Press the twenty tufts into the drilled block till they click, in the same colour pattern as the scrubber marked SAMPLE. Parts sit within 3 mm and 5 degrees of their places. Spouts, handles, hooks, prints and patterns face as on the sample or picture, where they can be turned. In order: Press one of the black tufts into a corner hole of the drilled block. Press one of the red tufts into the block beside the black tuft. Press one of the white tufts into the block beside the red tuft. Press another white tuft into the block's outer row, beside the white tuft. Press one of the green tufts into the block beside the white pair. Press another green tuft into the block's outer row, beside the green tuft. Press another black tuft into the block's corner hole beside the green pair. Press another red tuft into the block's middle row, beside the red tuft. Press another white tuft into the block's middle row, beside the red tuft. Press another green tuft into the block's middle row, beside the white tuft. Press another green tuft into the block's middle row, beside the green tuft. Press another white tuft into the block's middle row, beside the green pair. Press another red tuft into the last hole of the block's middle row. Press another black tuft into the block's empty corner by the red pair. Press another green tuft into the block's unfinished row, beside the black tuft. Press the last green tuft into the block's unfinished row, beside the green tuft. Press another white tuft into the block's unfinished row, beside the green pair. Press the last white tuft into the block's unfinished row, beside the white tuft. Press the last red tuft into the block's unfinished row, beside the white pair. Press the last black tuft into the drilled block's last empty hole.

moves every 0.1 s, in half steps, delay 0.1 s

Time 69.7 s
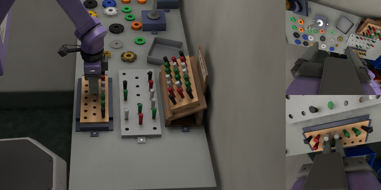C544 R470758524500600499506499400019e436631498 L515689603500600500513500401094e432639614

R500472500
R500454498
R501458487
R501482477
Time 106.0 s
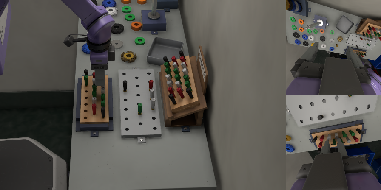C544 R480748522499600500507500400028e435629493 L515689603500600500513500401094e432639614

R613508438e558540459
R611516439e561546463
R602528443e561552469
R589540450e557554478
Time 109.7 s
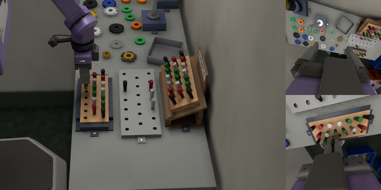C544 R463751527500600499507499400012e427626500 L515689603500600500513500401094e432639614

R500518500
R500530500
R500536500
R500528502
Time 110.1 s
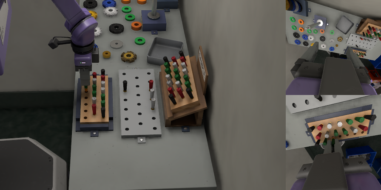C544 R464754528500600499507499400012e430628502 L515689603500600500513500401094e432639614

R500516500
hold
hold
hold
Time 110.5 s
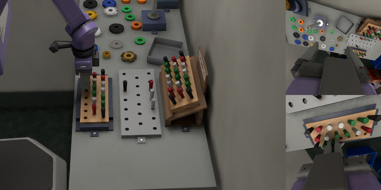C544 R464757528500600499507499400012e431629503 L515689603500600500513500401094e432639614

R500502498500500500510
R500502498500500500506
hold
R500500500
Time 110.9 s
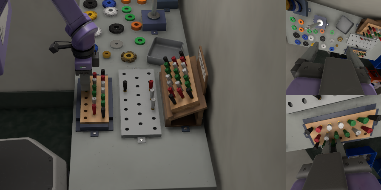C544 R464757528500600499507499400018e431629503 L515689603500600500513500401094e432639614

R500496500
R500476500e489488480
R501456498
R501458487
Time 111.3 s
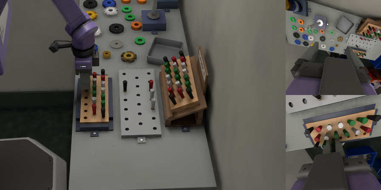C544 R464754527500600499507499400018e430627501 L515689603500600500513500401094e432639614

R498480476
R499508478
R501522487
R501528496
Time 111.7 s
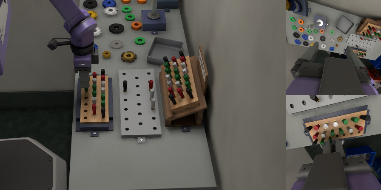C544 R464753524500600499507499400018e429626498 L515689603500600500513500401094e432639614

R500526500
R500526500
hold
hold
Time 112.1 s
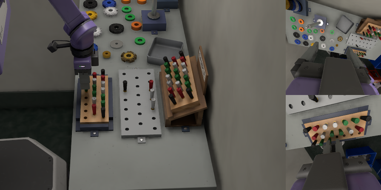C544 R464753524501600500507500400018e430626498 L514689603500600500513500401094e432639614

hold
hold
R500510498
R502494500
R514484499
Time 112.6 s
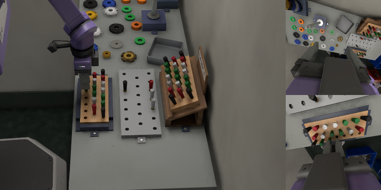C544 R464753524501600501507501400018e429626497 L515689603500600500513500401094e432639614

R535478500498500500509
R566480501
R597490500
R621498500
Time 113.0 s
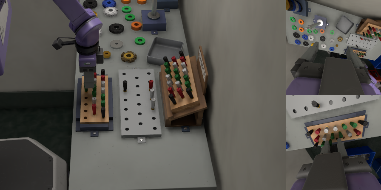C544 R471750524500600500507500400027e432628496 L515689603500600500513500401094e432639614

R633506499
R635510499
R633516499
R631524500
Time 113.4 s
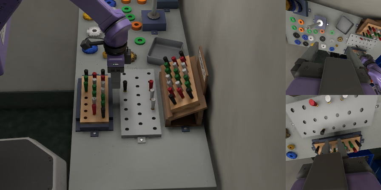C544 R493751524499600499507499400027e445637495 L515689603500600500513500401094e432639614

R624532501
R601540501
R570544502
R537532499
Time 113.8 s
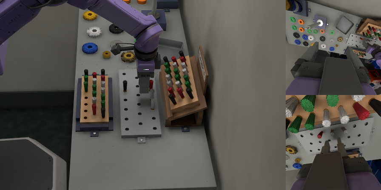C544 R513757524499600499507499400027e455650496 L515689603500600500513500401094e432639614

R515518501
hold
hold
hold
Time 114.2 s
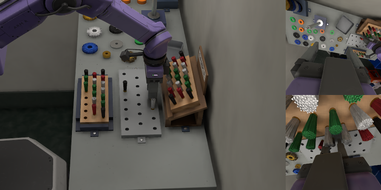C544 R516760524500600499507499400027e457652497 L515689603500600500513500401094e432639614

R500500500500500500473
hold
R500498500
hold
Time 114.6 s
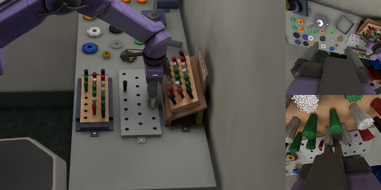C544 R516760524500600499507499400012e457652497 L515689603500600500513500401094e432639614

R500496500
R500484500
R494468499
R467450498e470454485
R431444496e450432481
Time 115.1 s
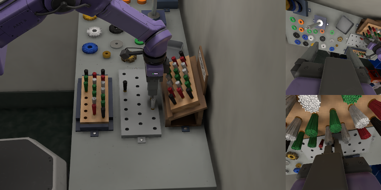C544 R516757524500600500507500400012e455649496 L515689603500600500513500401094e432639614

R396442494e431414479
R375446493e418412483
R366448491e409414482
R364452489e405424481
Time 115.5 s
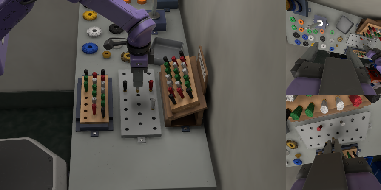C544 R499747523501600500507500400012e442634493 L515689603500600500513500401094e432639614

R364460489e403432482
R364474489e408446483
R372498489e426462491
R389524491
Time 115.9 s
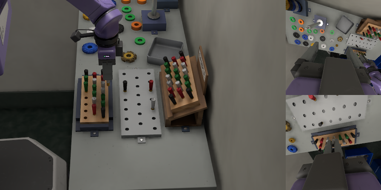C544 R476741521501600500507500400012e426624490 L515689603500600500513500401094e432639614

R427552495
R465568498
R490554500
R500530500
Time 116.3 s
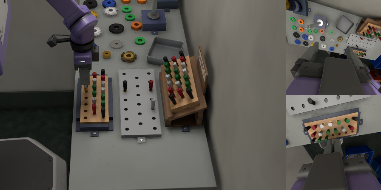C544 R464749520500600499507499400012e427625494 L515689603500600500513500401094e432639614

hold
R498500499
hold
R500502500
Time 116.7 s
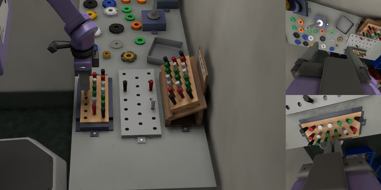C544 R464751520500600500507500400012e428625494 L515689603500600500513500401094e432639614

R502510500
R502520500 L500500500
R500530500
R500536500
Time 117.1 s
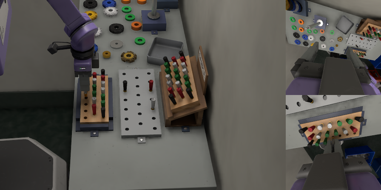C544 R464753520500600499507499400012e430626496 L515689603500600500513500401094e432639614

R500528500
hold
hold
hold
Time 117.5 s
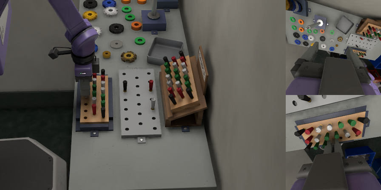C544 R464757520500600499507499400013e432628498 L515689603500600500513500401094e432639614

hold
R500502498500500500510
R500502498500500500506
hold
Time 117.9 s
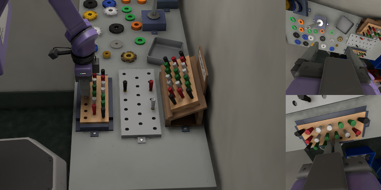C544 R464757520500600499507499400022e432628498 L515689603500600500513500401094e432639614

hold
R500496500
R500474500
R500454498
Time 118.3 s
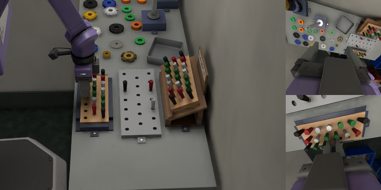C544 R464757520500600499507499400019e432628497 L515689603500600500513500401094e432639614

R501458487
R501480477
R501508477
R501522487
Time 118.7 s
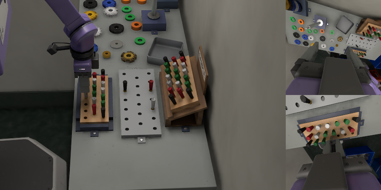C544 R464752517500600499507499400019e428625493 L515689603500600500513500401094e432639614

R501528496
R500526500
hold
hold
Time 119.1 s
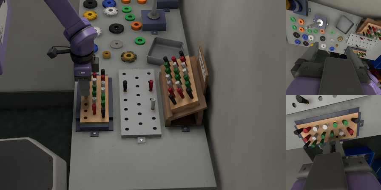C544 R464753517501600500507500400018e430626494 L514688603500600500513500401094e432639614

hold
hold
hold
R500508498
R504494499
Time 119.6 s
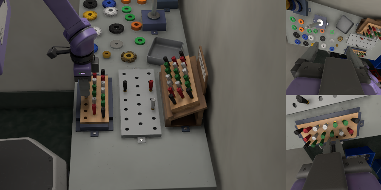C544 R464753517500600501507501400018e430626493 L514689603500600500513500401094e432639614

R516484498
R534478498498500499509
R565480495
R595488494
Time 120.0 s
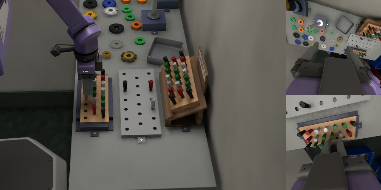C544 R469750517500600499507499400028e430626492 L515689603500600500513500401094e432639614

R622498494
R634506491e574548482
R636512492
R635516490
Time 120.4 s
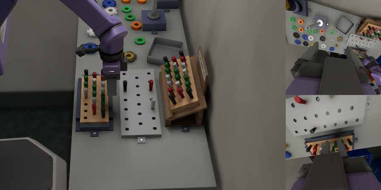C544 R491751515500600499507499400028e441633489 L515689603500600500513500401094e432639614

R632524491
R624532493
R600540495
R571544495
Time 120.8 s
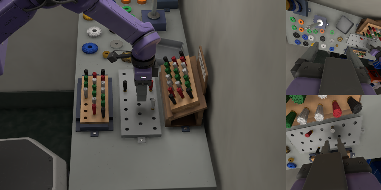C544 R512756514500600499507499400028e453646489 L515689603500600500513500401094e432639614

R538532497
hold
hold
hold
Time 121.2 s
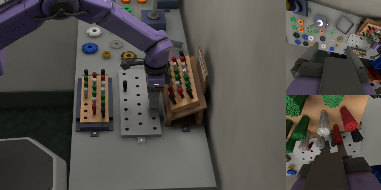C544 R517760513500600499507499400028e457651490 L515689603500600500513500401094e432639614

hold
R500502500500500500473
hold
hold
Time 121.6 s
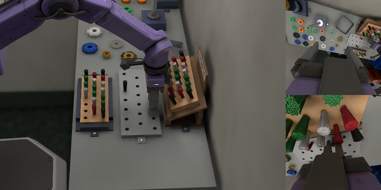C544 R517760513500600499507499400013e457651490 L515689603500600500513500401094e432639614

hold
R500498500
R500484500
R494466501
R465450500
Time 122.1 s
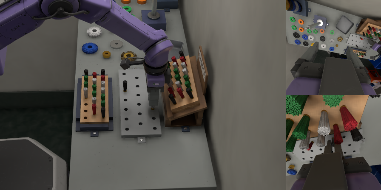C544 R517758513500600499507499400012e456649490 L515689603500600500513500401094e432639614

R430440500
R395442498
R376444499
R366448499
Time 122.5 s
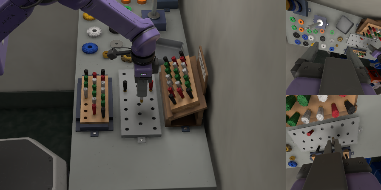C544 R502748513501600499507499400012e445636488 L515689603500600500513500401094e432639614

R364452497e403428480
R364460497
R364472497
R374494499
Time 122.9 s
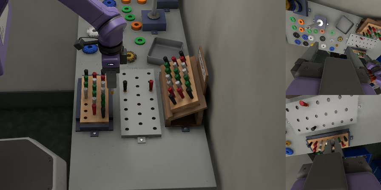C544 R479741513501600499507499400012e428625485 L515689603500600500513500401094e432639614

R391520499
R428550501
R463570499
R489558498
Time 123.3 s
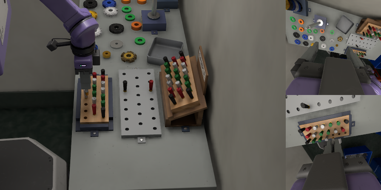C544 R465747513500600499507499400012e424623488 L515689603500600500513500401094e432639614

R500532500
hold
R498500500
hold
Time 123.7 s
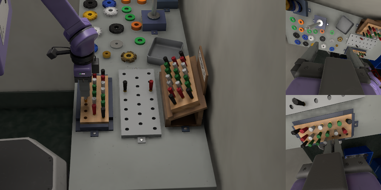C544 R464751513500600499507499400012e427624490 L515689603500600500513500401094e432639614

R500502500
R502510500
R502518500
R500530500
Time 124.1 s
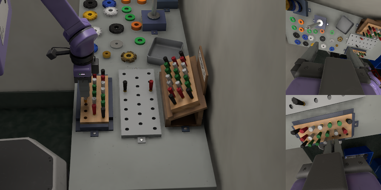C544 R465752513500600499507499400012e428625491 L515689603500600500513500401094e432639614

R500536500
R500528500
hold
hold
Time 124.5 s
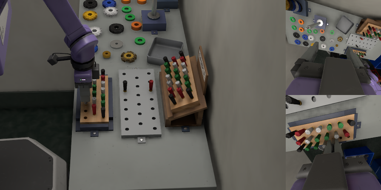C544 R465757513500600499507499400013e432627493 L515689603500600500513500401094e432639614

hold
hold
R500504498500500500510
R500504498500500500506
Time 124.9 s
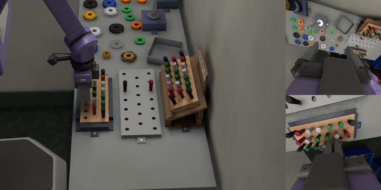C544 R465757513500600499507499400017e432627493 L515689603500600500513500401094e432639614

hold
hold
R500494500
R500474500
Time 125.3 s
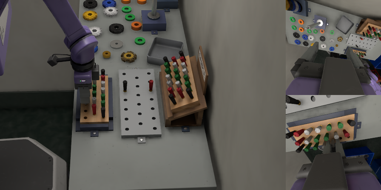C544 R465757513500600499507499400018e432627493 L515689603500600500513500401094e432639614

R500456498
R501460487
R501482477
R501508477
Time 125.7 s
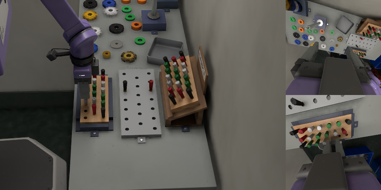C544 R465751511501600499507499400018e427624489 L515689603500600500513500401094e432639614

R501522487
R499528496
R500526500
R498526500
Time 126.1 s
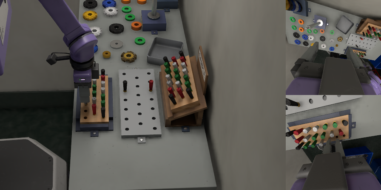C544 R465753510501600500507500400018e429625489 L515689603500600500513500401094e432639614

hold
hold
hold
hold
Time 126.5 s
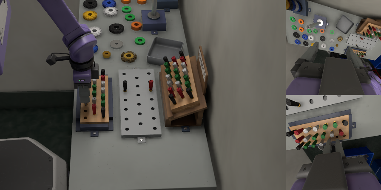C544 R465753510501600500507500400018e429625489 L514689603500600500513500401094e432639614

R500506500
R504490501
R526478512
R554468526498500500509
R580470541
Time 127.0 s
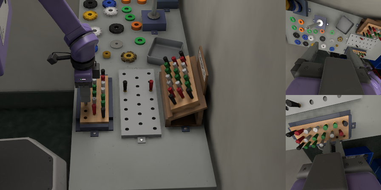C544 R467751511500600499507499400019e429625489 L515689603500600500513500401094e432639614

R596482549e550526511
R607494551
R609502552
R607506553
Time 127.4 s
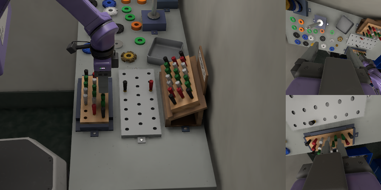C544 R483748519500600499507499400027e438631492 L515689603500600500513500401094e432639614

R605510553
R606516555
R605522553
R600530548
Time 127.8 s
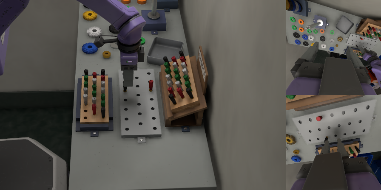C544 R501750528499600499506499400027e449641498 L515689603500600500513500401094e432639614

R586536541
R556544528
R528544514
R509534502
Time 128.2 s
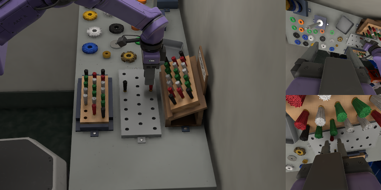C544 R515757534499600499507499400027e456653502 L515689603500600500513500401094e432639614

hold
hold
R498500500
hold
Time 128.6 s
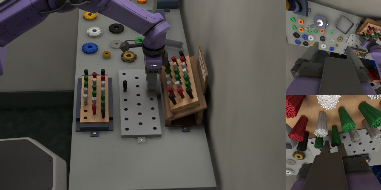C544 R515760534500600499507499400027e457654502 L515689603500600500513500401094e432639614

R500500500500500500473
R500500500
hold
hold
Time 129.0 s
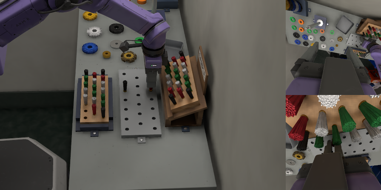C544 R515760534500600499507499400012e457654503 L515689603500600500513500401094e432639614

R500498500
R500484500
R495468497
R474454486
R446450470
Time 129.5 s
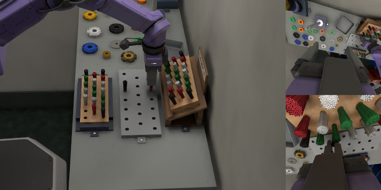C544 R514756534500600499506499400012e455651502 L515689603500600500513500401094e432639614

R417446454
R402446443
R393448439e425416446
R393452437
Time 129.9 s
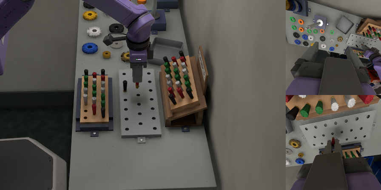C544 R499747525501600499507499400012e444636495 L515689603500600500513500401094e432639614

R391456440
R391464440
R391474440
R393490439
